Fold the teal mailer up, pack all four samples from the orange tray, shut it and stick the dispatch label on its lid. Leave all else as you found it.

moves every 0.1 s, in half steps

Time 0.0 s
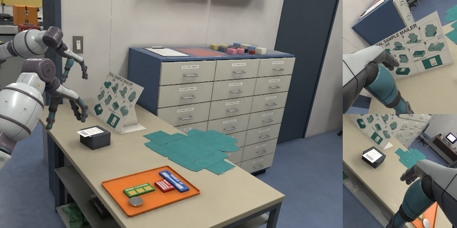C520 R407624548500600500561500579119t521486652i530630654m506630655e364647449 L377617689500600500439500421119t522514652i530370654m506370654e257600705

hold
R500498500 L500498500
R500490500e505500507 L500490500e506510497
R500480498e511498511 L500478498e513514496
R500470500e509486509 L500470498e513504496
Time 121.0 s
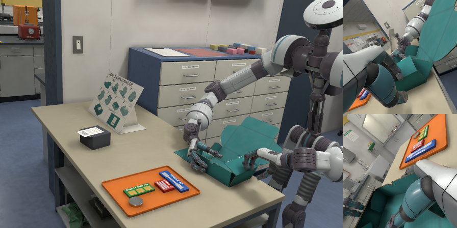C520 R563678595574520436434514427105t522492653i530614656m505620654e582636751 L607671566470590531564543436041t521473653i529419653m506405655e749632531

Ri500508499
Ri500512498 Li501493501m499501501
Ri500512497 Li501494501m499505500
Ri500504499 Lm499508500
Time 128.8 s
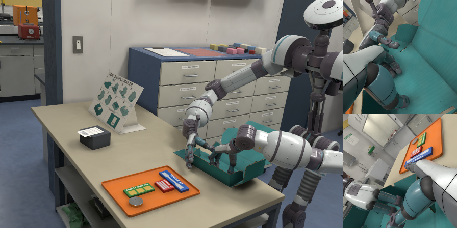C520 R559672600572520433431512429119t521492653i536669629m506678636e583634755 L577685588500600501560501420062t521483653i530401655m506400654e698640539

R464462537499512502500i503506493
R464462542502516501500i500506493
R474468540503518499500i500506493e501462554
R491478539501516498500i500506493e505464554
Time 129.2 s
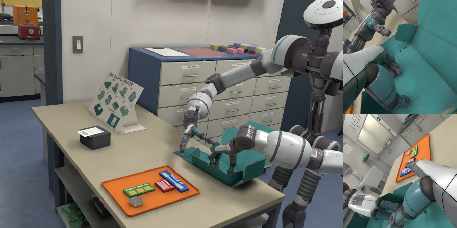C520 R553665609563521425423512438119t521492653i537673625m506680635e583627766 L577685588500600501560501420062t521483653i530401655m506401654e698640539

R513490545503514495500i500506493e513466561
R530498552504514493500
R540502558502510497500i500503496
R544506556497506501500e555510560
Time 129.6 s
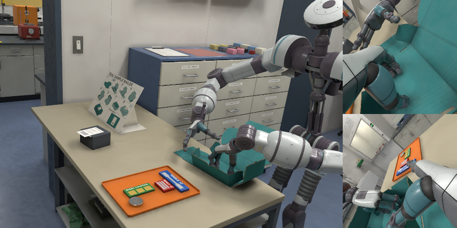C520 R560663621557521420418515446119t521492653i537676622m506680635e587620780 L577685588500600501560501420062t521483653i530401655m506401654e698640539

R542514543493502505500e568538547 Li499499500
R538522534490500508500e573554534
R534526525489498510500e576564521
R530524520488498512500e577566511 Lm500499501
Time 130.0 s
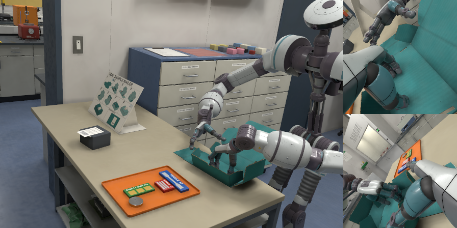C520 R569667628555520419416505445119t521492653i537675623m506680635e601629788 L577685588500600501560501420062t521483653i530401654m506401654e698640539

R517518510491498507500
R503510502 Li499499501
R497506498
R497504498500500500500
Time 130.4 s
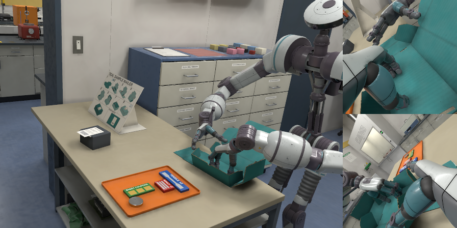C520 R570669629554519418417502445119t521492653i537675623m506680635e608635789 L577685588500600501560501420062t521484653i530401655m506401655e698640539

hold
R497504498
R491512492497502505500
R486520485493502512500 Lt501496500i500498500
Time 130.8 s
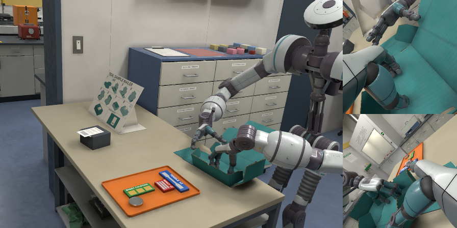C520 R570670629553519418416498446119t521492653i537675623m506680635e610637788 L577685588500600501560501420062t521484653i530401655m506401655e698640539

R481520477495502509500
R474512473502502501500
R466504471506502494500
R464506470508502491500
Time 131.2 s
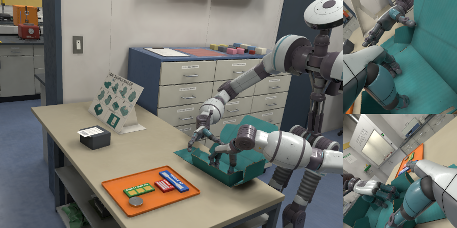C520 R565671623553520417416499446119t525489653i537675623m506680635e608641783 L577685588500600501560501420062t521483653i530401655m506401655e698640539

R463510469510502492500 Li500499499
R462516471507500495500
R463522472504500498500e470498468
R468528472503500499500
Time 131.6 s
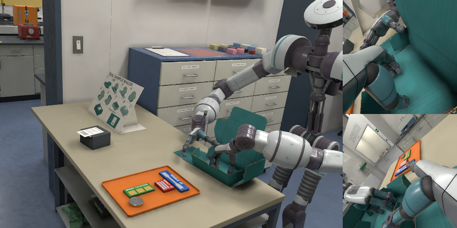C520 R558673617554521418416506446119t532488653i537675623m506680635e598637777 L577685588500600500560500420063t521484653i530400654m506401654e698640539

R470530476503502499500 Li500500501
R477532480
R486526487501500503500
R492518493 Lm499499501
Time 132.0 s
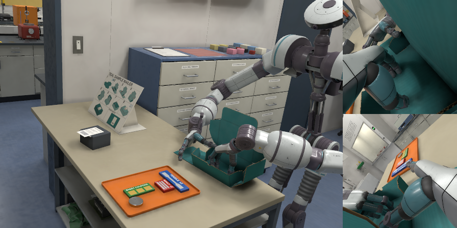C520 R554676614555521419416509446119t537486651i537675623m506680635e594637772 L577685588499600501560501420063t521484653i530400655m506401655e698640539

hold
Li500501500
hold
R501510494503496499500
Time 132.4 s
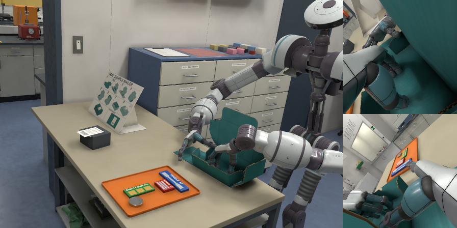C520 R555676614555521419416511446119t537485651i537675623m506680635e594636772 L577685588499600501560501420063t521484653i529401655m505401655e698640539

R505508491509488489500 Lm500499501
R504508481507472488500 Lt501495501
R504512470498458492500
R503518472490462501500 Li501501500
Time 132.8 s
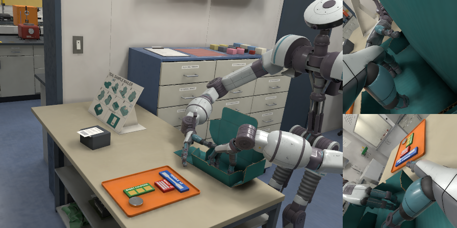C520 R557676610573518434432520430119t531487652i537675623m506680635e586632764 L577685588500600500560500420062t521483654i530401655m506401655e698640539

R500522484486476512500e508540451 Lt501495500
R499522495487490514500 Lt501495500
hold
hold
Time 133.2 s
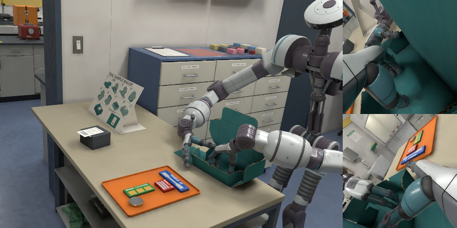C520 R557677610576518438436513424119t539486651i537675623m506680635e586636758 L577685588500600500560500420062t521483654i530401655m506401655e697640539

hold
Ri500501499m500494504 Lm500498500
Ri497485514m500482513
Ri495488512m499482513 Lt502496499
Ri495484513m499481511
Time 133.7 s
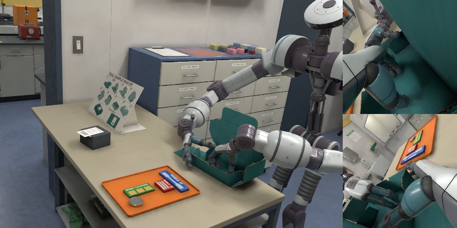C520 R557677610576519438436513425119t539486651i534664634m506665646e586636758 L577685588500600500560500420062t521483653i530400654m506400654e697640539

Ri497483511m499480509 Lm500499501
Ri499483511m500482507
Ri499482510m500485505 Li500502501
Ri499481508m500490502
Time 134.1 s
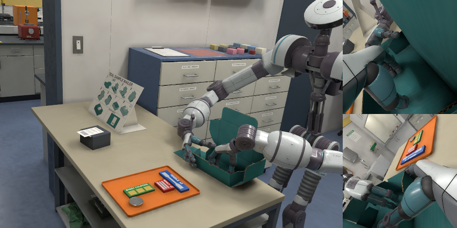C520 R557677610576519438436513425119t539487652i531645646m505642656e586636758 L577685588499600501560501420063t521484653i530401655m506401654e698640539

Ri499481508m500492501
Ri499480506m500494500 Lt502495501i499501500
Ri499480504m500494499
Ri499480503m500494499
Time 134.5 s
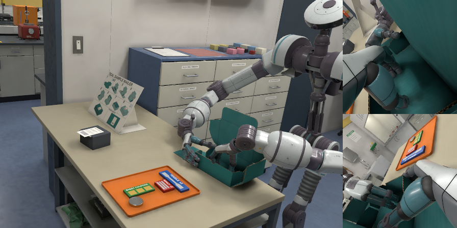C520 R557677610576519438435513425119t538487652i530624654m505632657e586636758 L577685588500600501560501420062t521483653i530401655m506400655e698640539

Ri499482503m500494499
L501524498502500501500t501495500i500504500m500503500
L500504496503502502500t500493500i500507500m500507500
R503516502i500502500m500495499 L501478491507504504500t500490500i500510500m500510500
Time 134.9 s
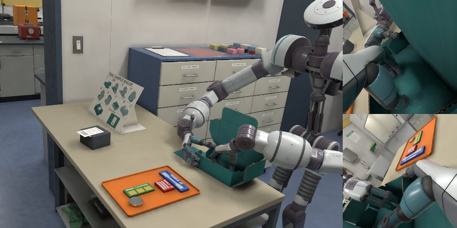C520 R556677609576519438435513425119t539485651i530620655m505627655e586636758 L577685588500600501559501419058t521482653i530404655m506403655e698640539

Ri499505499 L501448491510502506500t500488500i500511500m500511500
Ri499507498 L503426490511500509500t500489500i500511500m500511500
Rm501495499 L509414489515496511500t500491500i500506500m500506500
R503516502495498504500i500499500m501492499 L512408484518490513500t500497500i500505500m500505500
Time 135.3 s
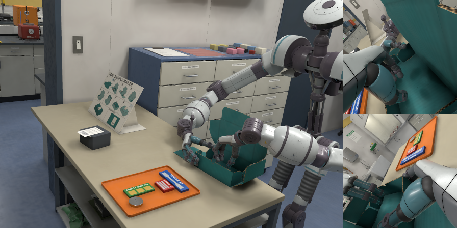C520 R557677609576519438435513425119t538486652i529627653m505626654e586636758 L578670586493599509559511420031t522468654i530416655m506416655e702637535

Ri500496501m502489499 L518408478521486515500t500499499i500504499m500502499
L525418473523484516500t501486496i500512497m500506498
L541436466523482516500t500498500i500501500m500501500
Rm500498502 L559454455520482517500t500494499i500503499m500502500
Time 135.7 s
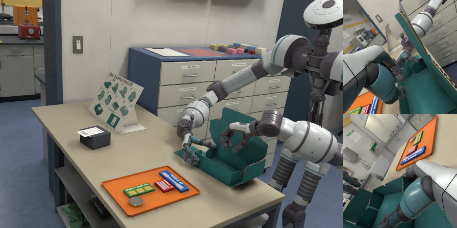C520 R556677609576519438436513425118t538485651i529623654m506624653e586636758 L583651581479595522565530431016t522459651i530425653m506421654e715635532

Rm499497504 L578468442519480518500t499506502i500494501m500498501e639488484
Rm499495504 L590478434521480519500e656482491
Rm499492503 L588494433521484519500i500496501e647474498
Rm499490501 L578506434518490520500e630480511
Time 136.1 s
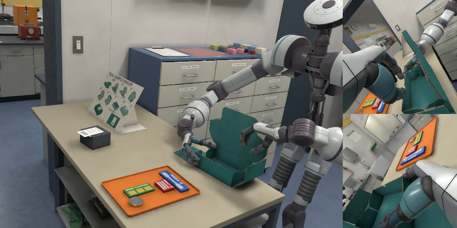C520 R557677609576519438435513425118t538486652i529623654m505625657e586636759 L600644568462587531568549445025t521464653i530419654m506419654e746631530

Rm500491499 L571520435518494520500
L565530436520496521500
L553542450519498523500
L536548470519498523500
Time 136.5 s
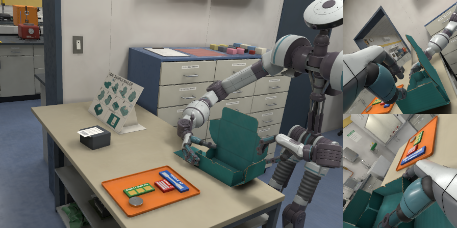C520 R557677609576519438436513424117t538486652i529623654m505624656e586636758 L614648556446575540560567455026t521465653i530419655m506419654e765636540

L524562491519500523500
L519578504519500523500
L514580513515500518500e497568580
L505566515511500513500e493546556
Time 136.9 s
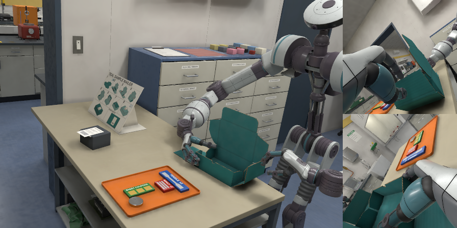C520 R557677609576519438436513424117t538486652i529623654m506624655e586636758 L618661556435559548547581465026t521465653i530419655m506419654e766653558

L498540511506500506500e493526531
L499520506
hold
hold
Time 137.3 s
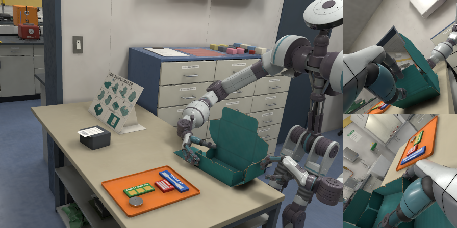C520 R557677609576519438436513424117t538486652i529623654m505624655e586636758 L618666557433556549545583467026t521465653i530419655m506419654e765656562

L500504500500500500500
hold
Rt500501500i500499501m500508500
Rt499500500m500513499
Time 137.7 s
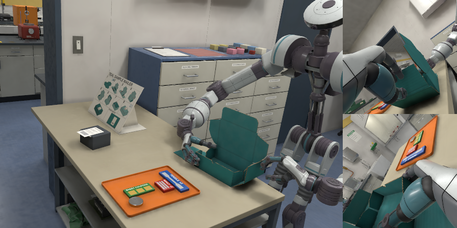C520 R557677609576519438436513424118t539485651i529623655m506625656e586637758 L618666558433555549545583467026t521465653i530419655m506419654e766656562

Rt499500500i500500501m500515498
Rm500505499
Ri500498501m500496501
Ri501500500m500493501
